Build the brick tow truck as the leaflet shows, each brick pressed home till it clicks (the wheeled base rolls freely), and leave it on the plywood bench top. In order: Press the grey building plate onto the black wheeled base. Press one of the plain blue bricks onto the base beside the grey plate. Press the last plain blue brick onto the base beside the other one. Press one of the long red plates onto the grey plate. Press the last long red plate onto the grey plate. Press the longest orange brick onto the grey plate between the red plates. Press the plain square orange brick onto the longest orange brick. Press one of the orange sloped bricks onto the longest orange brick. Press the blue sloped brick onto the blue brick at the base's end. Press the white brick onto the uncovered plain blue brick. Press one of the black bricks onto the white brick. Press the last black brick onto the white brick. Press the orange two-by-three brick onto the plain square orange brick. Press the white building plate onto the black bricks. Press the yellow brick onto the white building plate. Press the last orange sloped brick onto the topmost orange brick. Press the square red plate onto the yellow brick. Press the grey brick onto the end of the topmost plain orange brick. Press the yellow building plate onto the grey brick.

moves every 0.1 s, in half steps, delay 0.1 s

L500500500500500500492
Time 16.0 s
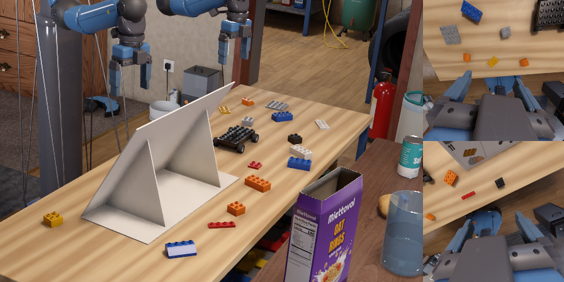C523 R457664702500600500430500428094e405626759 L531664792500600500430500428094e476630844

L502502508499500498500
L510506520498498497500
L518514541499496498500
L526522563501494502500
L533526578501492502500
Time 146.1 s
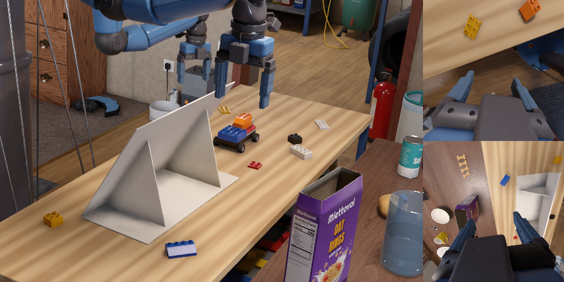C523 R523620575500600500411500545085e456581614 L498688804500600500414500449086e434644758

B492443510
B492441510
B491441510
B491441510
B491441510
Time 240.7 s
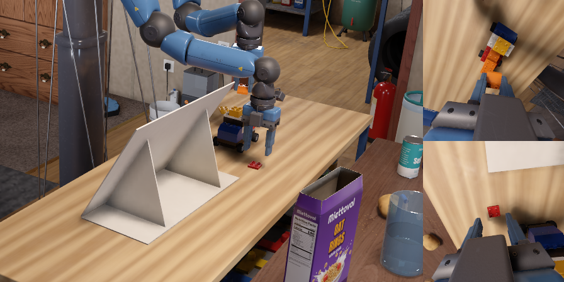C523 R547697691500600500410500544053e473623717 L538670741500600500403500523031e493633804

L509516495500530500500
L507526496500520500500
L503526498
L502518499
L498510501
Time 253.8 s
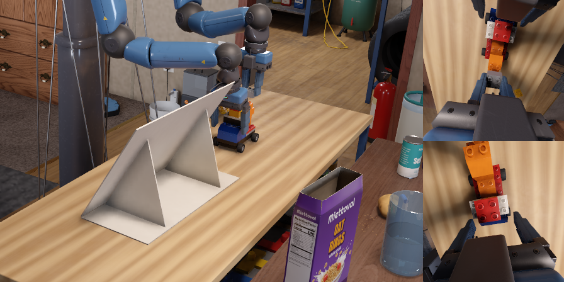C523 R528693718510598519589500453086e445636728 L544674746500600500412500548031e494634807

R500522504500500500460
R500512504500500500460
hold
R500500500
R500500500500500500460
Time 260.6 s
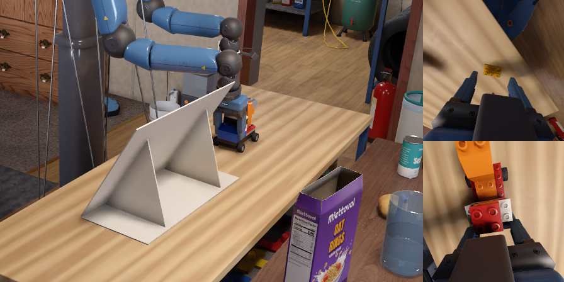C523 R529698719510598520589500453063e446635728 L527697796500600500482500598070e460636838

hold
hold
L502500499
hold
L502500499
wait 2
L501520497
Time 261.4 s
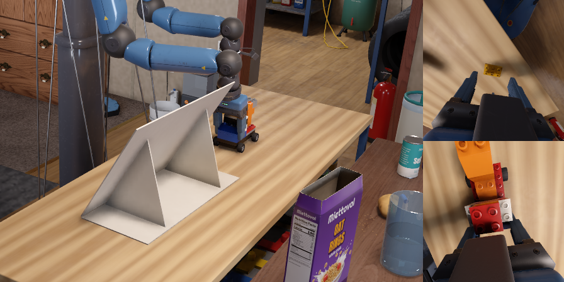C523 R529698719510598520589500453063e446635728 L527697796500600500482500598070e460636838

L502540496500502500500
L502542496
L503534498500500500460
L502522499500500500460
L500510500500500500460
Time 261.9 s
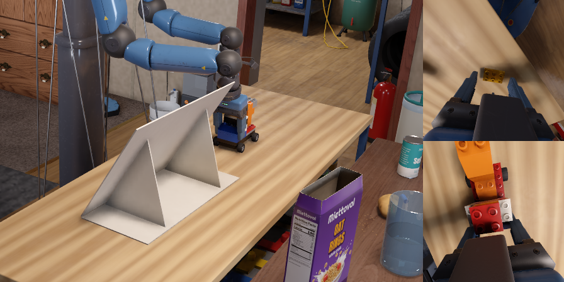C523 R529698719510598520589500453063e446636728 L528705795500600500483500598070e461636838

hold
L502500499500500500460
L502500499500500500460
hold
hold
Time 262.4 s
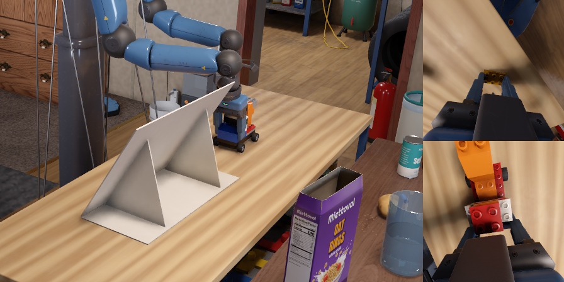C523 R529698719510598520589500453063e446635728 L528707795500600500483500598041e461636838

hold
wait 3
L501482497
L503462493500502500500
L508446474500510500500
L516434449500520500500
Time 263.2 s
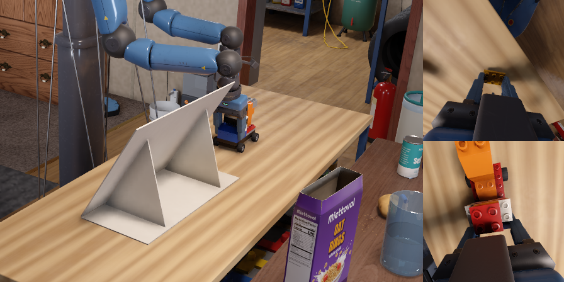C523 R529698719510598520589500453063e446635728 L528703795500600500483500599041e461636838

L521434427500528500500
L526440415501532502500
L528444411501532502500
L526444412498532501500
L526446412498534501500
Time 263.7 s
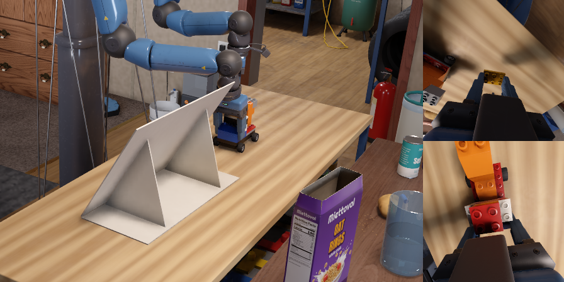C523 R529698719510598520589500453063e446635728 L534686775500600501509499600041e476638829

L525446413500534500500
L524450420500530500500
L522456428500526500500
L518468438498522501500
L515480447498520501500
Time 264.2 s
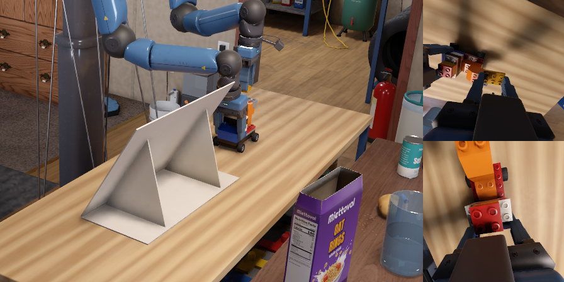C523 R529698719510598520589500453063e446635728 L540672753500600501537499593041e491635811

L512504465500514500500
L508524481500506500500
L503526493
L502518499
hold
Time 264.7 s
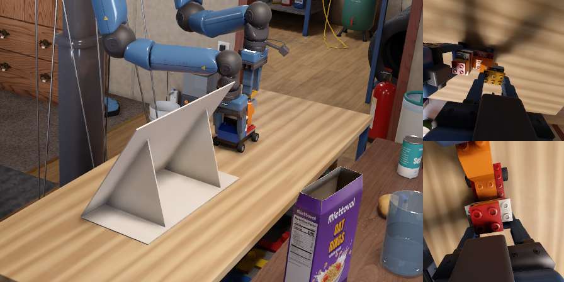C523 R529698719510598520589500453063e446636728 L543673744500600500547500588041e495633805

hold
hold
hold
hold
hold
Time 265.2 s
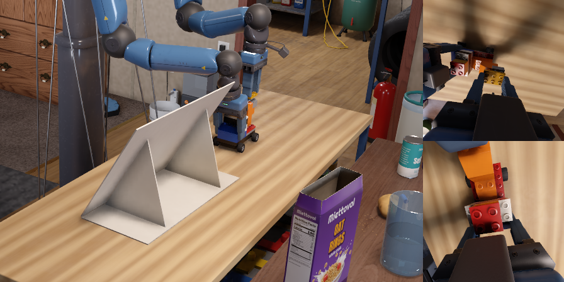C523 R529698719510598520589500453063e446635728 L543674744500600500547500588041e495633805

hold
hold
L500502500500502500500
hold
hold
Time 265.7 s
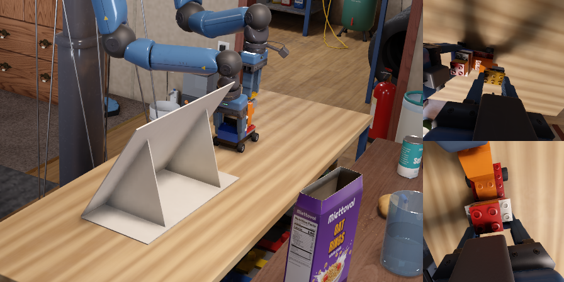C523 R529698719510598520589500453063e446635728 L543674745500600500548500588041e494633805

hold
R499502498500500500500 L503508501
L505514501
L503514501
L500510500
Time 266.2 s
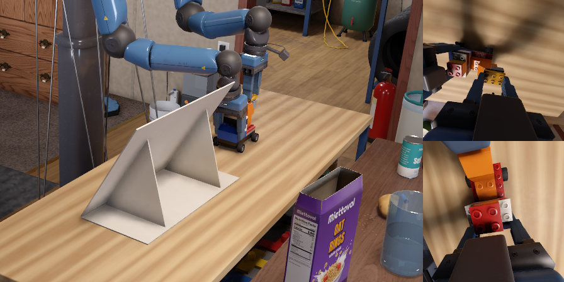C523 R529698719510598519589500453063e446636728 L543676745500600500548500588041e494633806

hold
L502504499
R503502501 L502512499
R504504502 L499520498500500500500
R505504504502500499500 L496526498
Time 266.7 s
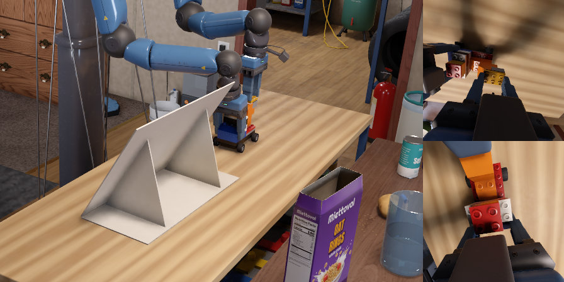C523 R529698719510598519588500453063e446635728 L543677745500600500548500588041e494633806

R506506506 L496532498499502503500
hold
hold
R504504502 L499516498
R502502499500500500500 L499506498498500501500
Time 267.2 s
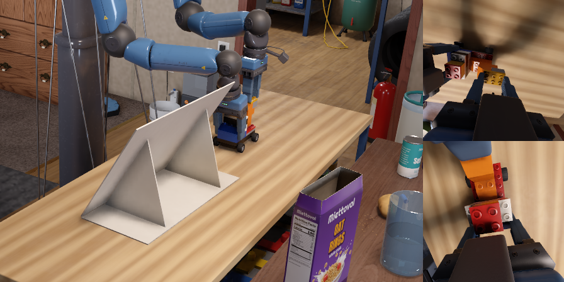C523 R529698719510598519588500453063e446635728 L543678745500600500548500588041e494633806

L500504500500500500500
hold
L500504500
hold
R500502500500500500510 L500504500500500500510
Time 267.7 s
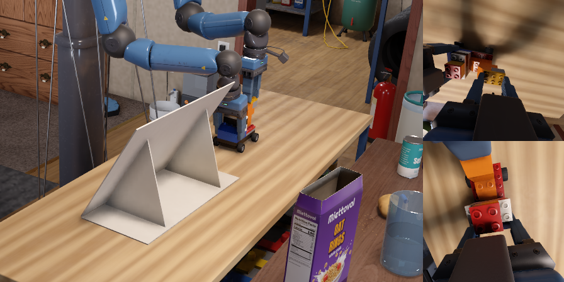C523 R529698719510598519588500453063e446636728 L543678745500600500548500588041e494634806

R500502500500500500509 L500502500500500500504
R499502498500500500512 L502500499500500500507
L502498499
L500500500
hold
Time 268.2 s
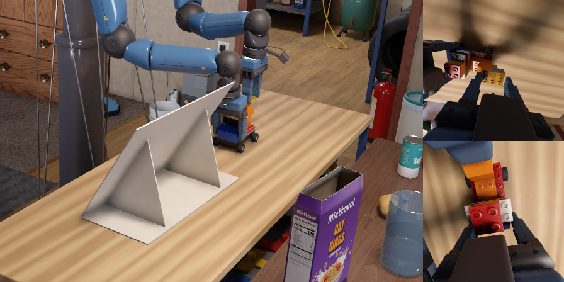C523 R529698719510598520588500453075e445636728 L543678744500600500548500588048e494634806

R500496500500500500519 L500496500
R499484498 L498484501
R497468495 L495472503
R494444490 L473466516
R489424486 L447472532500500500540
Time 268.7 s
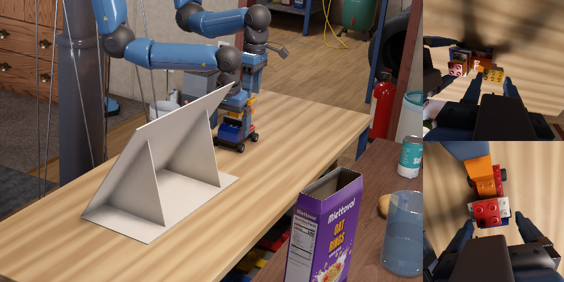C523 R528693718510598520588500453094e445636728 L542674745500600500548500588048e494634806

R475416494 L425492543500500500540
R459422509 L416512550501500502540
R439448530 L413522553501500502540
R423472546 L416524550500500500535
R416484555 L428520543
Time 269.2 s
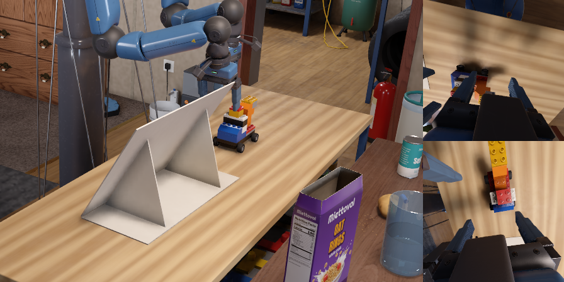C523 R517674720511598519588499453094e439637729 L521675758500600500548500588080e481638820

R416488555 L441516533
R418490554 L460512522
R420488550 L476508514
R432490543 L490502506
R446492535 L497500502
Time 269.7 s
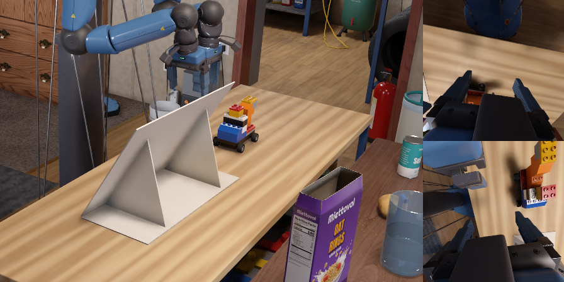C523 R495671735511598519588499453094e416638735 L509678765500600500548500588094e473638834

R462494525
R477496516
R491498508
hold
hold
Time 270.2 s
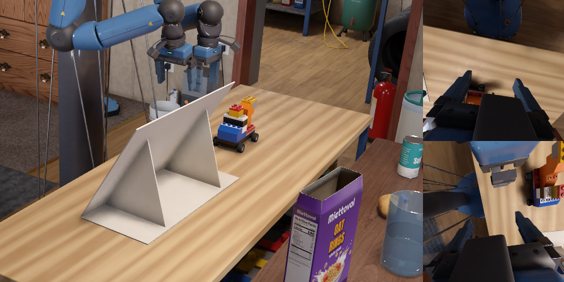C523 R488669740511598519588500453094e406636735 L509678765500600500548500588094e473638834

hold
hold
hold
hold
hold
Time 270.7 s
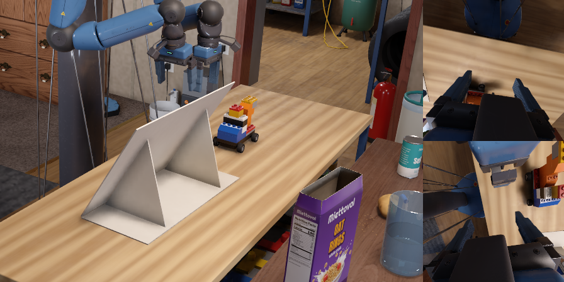C523 R488669740510598520588500453094e406636735 L509678765500600500548500588094e473638834

hold
hold
hold
hold
hold
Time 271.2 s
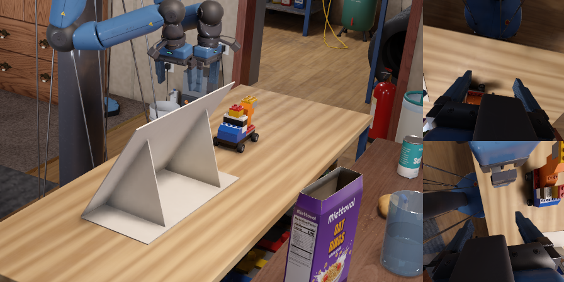C523 R488669740510598520588500453094e406636735 L509678765500600500548500588094e473638834

done
